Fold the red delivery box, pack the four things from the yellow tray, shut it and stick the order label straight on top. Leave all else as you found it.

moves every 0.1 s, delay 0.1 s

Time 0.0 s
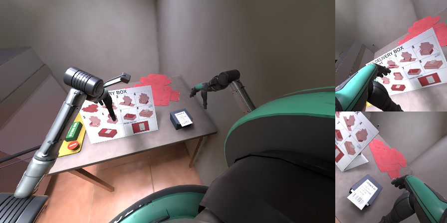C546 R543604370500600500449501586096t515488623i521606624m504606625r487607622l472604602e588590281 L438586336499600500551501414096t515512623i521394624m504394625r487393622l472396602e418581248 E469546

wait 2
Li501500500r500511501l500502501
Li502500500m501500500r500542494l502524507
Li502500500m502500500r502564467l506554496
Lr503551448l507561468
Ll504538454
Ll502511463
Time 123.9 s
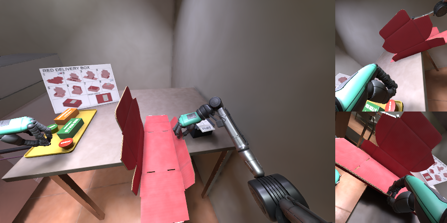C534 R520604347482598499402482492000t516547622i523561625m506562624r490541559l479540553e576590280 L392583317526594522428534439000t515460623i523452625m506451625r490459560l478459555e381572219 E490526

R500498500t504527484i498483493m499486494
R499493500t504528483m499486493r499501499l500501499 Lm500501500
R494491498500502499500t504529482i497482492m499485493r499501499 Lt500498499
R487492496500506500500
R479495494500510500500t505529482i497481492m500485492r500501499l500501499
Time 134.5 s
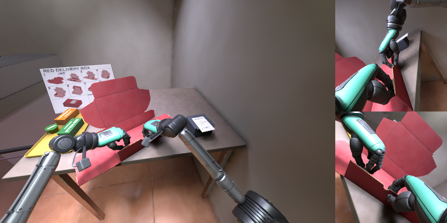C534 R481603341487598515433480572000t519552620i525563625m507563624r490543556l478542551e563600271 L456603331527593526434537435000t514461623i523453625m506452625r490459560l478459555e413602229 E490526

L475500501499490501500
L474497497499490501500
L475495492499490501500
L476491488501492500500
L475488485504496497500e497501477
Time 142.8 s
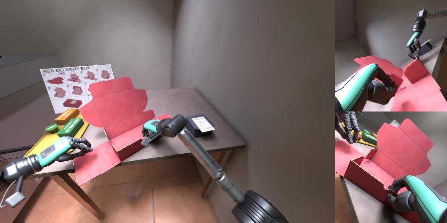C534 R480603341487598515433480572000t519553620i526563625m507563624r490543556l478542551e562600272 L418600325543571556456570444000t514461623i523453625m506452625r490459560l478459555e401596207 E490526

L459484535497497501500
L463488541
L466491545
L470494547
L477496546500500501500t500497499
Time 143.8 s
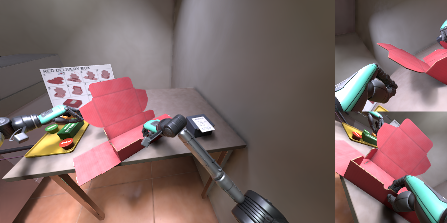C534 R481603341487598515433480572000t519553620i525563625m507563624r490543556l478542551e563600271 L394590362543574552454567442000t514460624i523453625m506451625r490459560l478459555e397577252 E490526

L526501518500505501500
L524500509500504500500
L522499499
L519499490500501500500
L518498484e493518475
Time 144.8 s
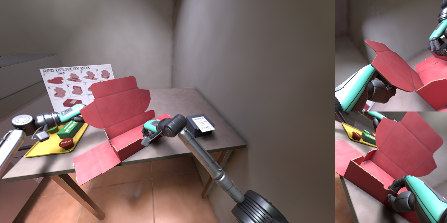C534 R480603341487598515433480572000t519553620i526563625m507563624r490543556l478542551e563600271 L417587358546574549449567446000t514460624i523453625m506451625r490459560l478459555e398586243 E490526

L512501488
L510501490
L509501492
L508502493
L508502493
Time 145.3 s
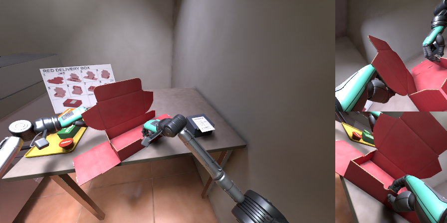C534 R480603341487598515433480572000t519553620i526563625m507563624r490543556l478542551e563600271 L422587351546574549449567446000t514460624i523453625m506451625r490459560l478459555e398588237 E490526

L507502493
L506501494
L504502497
hold
L499503504
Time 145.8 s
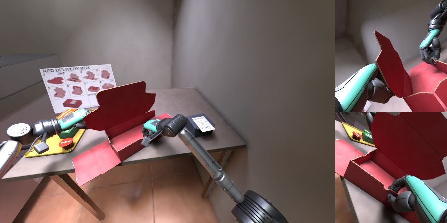C534 R481603341487598515433480572000t519552620i525563625m507563624r490543556l478542551e563600271 L425587348546574549450567446000t514460624i523453625m506451625r490459560l478459555e398589234 E490526

L496502507
L492502511
L489501514
L487501516
L486500516
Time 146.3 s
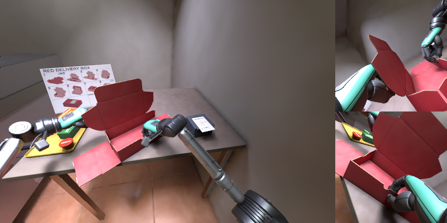C534 R480603341487598515433480572000t519553620i526563625m507563624r490543556l478542551e563600271 L421587352546574549449567446000t514460624i523453625m506451625r490459560l478459555e398588240 E490526

L485501513t500498499
L483501508
L480501500
L476500492
L472501484t500497499
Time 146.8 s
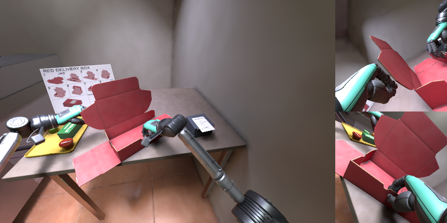C534 R480603341487598515433480572000t519553620i526563625m507563624r490543556l478542551e562600271 L413587355546574549449567446000t514460624i523453625m506451625r490459560l478459555e397585243 E490526

L470501478
L468501474e486496479
L470501474
L480501484
hold
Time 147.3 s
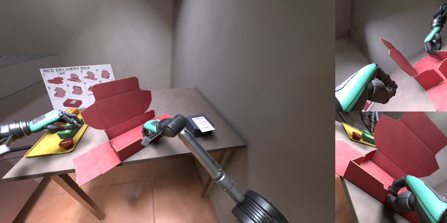C534 R481603341487598515433480572000t519553620i525563625m507563624r490543556l478542551e563600271 L397587343546574549449567446000t514460623i523453625m506451625r490459560l478459555e392584234 E490526

L499501502
hold
hold
Le507506505
Le516512511
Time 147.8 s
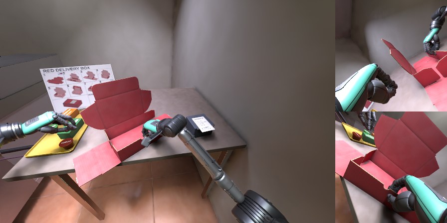C534 R480603341487598515433480572000t519553620i526563625m507563624r490543556l478542551e563600271 L397587343546574549449567446000t514460623i523453625m506451625r490459560l478459555e393584234 E490526

Le521515515
Le522514517
L500502501e522512517
Le514507511
hold
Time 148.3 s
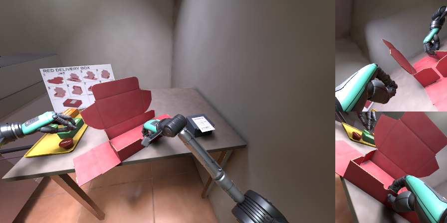C534 R480603341487598515433480572000t519553620i526563625m507563624r490543556l478542551e563600271 L397587343547574549449568446000t514460623i523453625m506451625r490459560l478459555e403590242 E490526

hold
hold
L502507487500501500500t500498499m500500499r499500501
L504512471501501499500t500505500i502490502m501493500r500500502l500500501
L505515463501501499500t500516501i502479503m501485501r500501503l501502503
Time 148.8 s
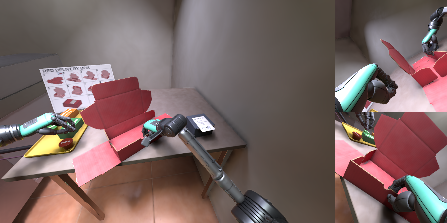C534 R480603341487598515433480572000t519553620i526563625m507563624r490543556l478542551e562600271 L398589337547574549449568447000t514461623i523452625m506450625r490459561l478459555e404594236 E490526

L505514463501502499500t500523501i501472501m501475501r500502503l500501504
L506515464501502498500i500479500m500479500r500501503l501501503
L506515464501502498500i499487498l500500502
L506515463501502498500t501503500i499495499r500500502
L505514463501502499500r500499501l500500501
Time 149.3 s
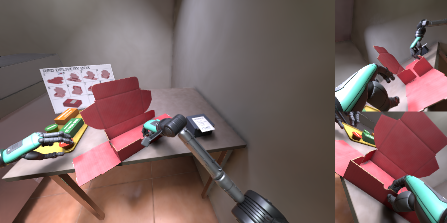C534 R480603341487598515433480572000t519553620i526563625m507563624r490543556l478542551e563600271 L400595319549571550450570450044t514483624i524424626m506424625r490461565l479461559e408600223 E490526

L506514464501502498500r500499501
L506515464t501499500i500501500
L506515464501502498500
L505515464501503499500
L505516467
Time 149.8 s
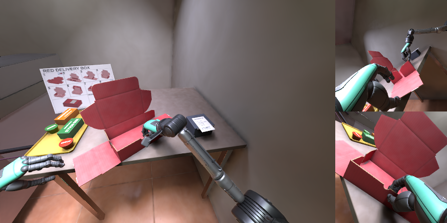C534 R480603341487598515433480572000t519553620i526563625m507563624r490543556l478542551e563600271 L404603298553569550450573453044t515483624i524424626m506424625r490460566l479461560e417605205 E490526

L505517472500502499500
L505519479500502498500
L504521485
L503524492500501499500
L502526498
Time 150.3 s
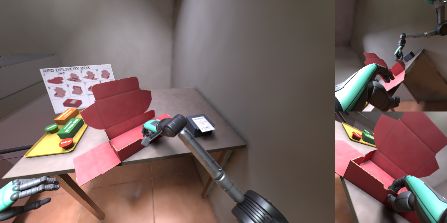C534 R480603341487598515433480572000t519553620i526563625m507563624r490543556l478542551e562600271 L406613287555567550450574455044t515483624i524424626m506424625r490460566l479461560e423606197 E490526

L502527502500500500500
L503526504
L504523506
L506519507
L508515509
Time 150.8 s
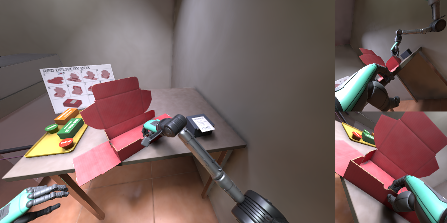C534 R480603341487598515433480572000t519553620i526563625m507563624r490543556l478542551e563600271 L408625288555567550451574455044t515483624i524424626m506424625r490460566l479461560e426607199 E490526

L511511511
L513506514
L515502515e502501501
L516499516e498499498
L515499515e499499498
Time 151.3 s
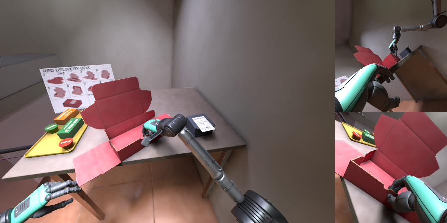C534 R480603341487598515433480572000t519553620i526563625m507563624r490543556l478542551e562600271 L415628294555567550450574455044t515483624i524424626m506424625r490460566l479461560e427608200 E490526

L510499511
hold
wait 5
L499500501m500499501
hold
hold
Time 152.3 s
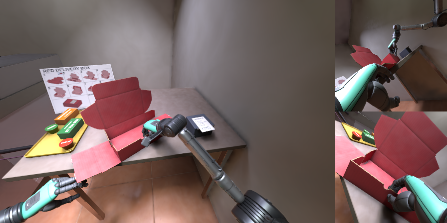C534 R481603341487598515433480572000t518553620i526563625m507563624r490543556l478542551e563600271 L417627297555567550450574455044t515483624i524424626m506423626r490460566l479461560e427608200 E490526

hold
L500489502
L500477503m500500499
L498471505
L496472507
L496472509
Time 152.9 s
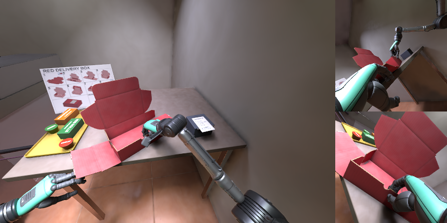C534 R481603341487598515433480572000t518553620i526563625m507563624r490543556l478542551e562600271 L417618298555567550450574455043t515483624i524424626m506424625r490460566l479461560e425607200 E490526

L498473510
L501474512
L504475513
L508476515m500498500
L510477515
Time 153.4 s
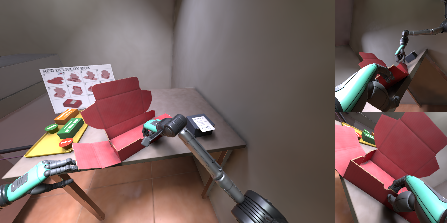C534 R481603341487598515433480572000t518553620i526563625m507563624r490543556l478542551e563600271 L417605303555567550450574455043t515483624i524424626m506424625r490460566l479461560e422607204 E490526

L512478516
L514480517
L516483519m500499501
L517485520
L516488521m500499501
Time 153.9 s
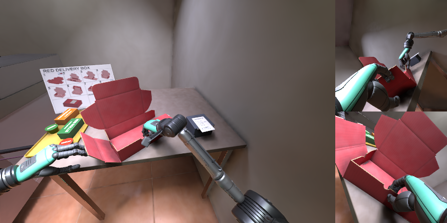C534 R481603341487598515433480572000t518553620i526563625m507563624r490543556l478542551e563600271 L424594311555567550450574455044t515483624i524424626m506423625r490460566l479461560e420607210 E490526

L516491522
L515493521
L515496519
L514498517499500500500m500499500
L513499515499500501500
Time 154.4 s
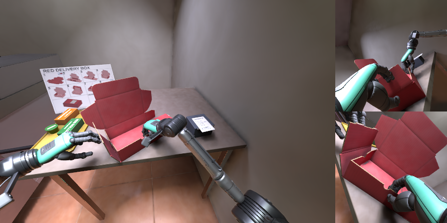C534 R481603341487598515433480572000t518553620i526563625m507563624r490543556l478542551e563600271 L432590319555567550450574455044t515483624i524424626m506423626r490460566l479461560e420607216 E490526

L512500513
L512501513499500501500
L512503512498500501500
L511504512498499502500
L510505511498500502500i500499500m500501500
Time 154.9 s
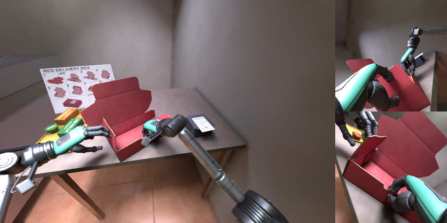C534 R481603341487598515433480572000t518553620i526563625m507563624r490543556l478542551e563600271 L439590326554569548449572453044t515483624i524425626m506423626r490460566l479461560e421606221 E490526

L509507510498500502500
L508508510498500502500
L508509509498500503500i500498500
L507510508497500503500
L505511507496500504500
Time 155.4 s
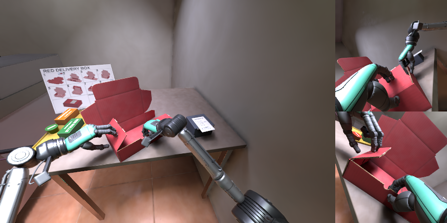C534 R481603342487598515433480572000t518553620i526563625m507563624r490543556l478542551e563600272 L443593330551573546446569452044t515483624i524424625m506424625r490460566l479461560e421606224 E490526

L504511506496500504500
L502510505495500505500i500501500
L500510504495500505500
L498509503495499505500m499501500
L498507502496499504500
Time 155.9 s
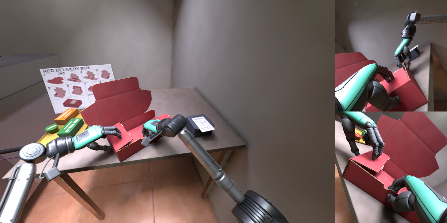C534 R481603342487598515433480572000t518553619i526563625m507563624r490543556l478542551e562600272 L444597331545579541441561447045t515483624i524424625m507422626r490460566l479461560e418605226 E490526

hold
hold
Lm500504499
hold
L499502502499500501500t500497500m500501499
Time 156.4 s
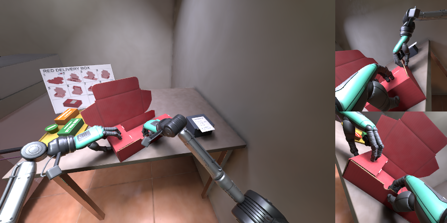C534 R480603341487598515433480572000t518553619i526563625m507563624r490543556l478542551e562600271 L444598331543582539440558445045t515483624i524423626m506422625r490460566l479461560e418605226 E490526

L500503502495500504500t500495500m500501500
L501504503492500508500m500501500
L501505503490500511500t500499500i500501500m500501500
L501507503488500512500t500495499i500504500m500503500r500500499l500500499
L501506504488500512500r500500498l500500498
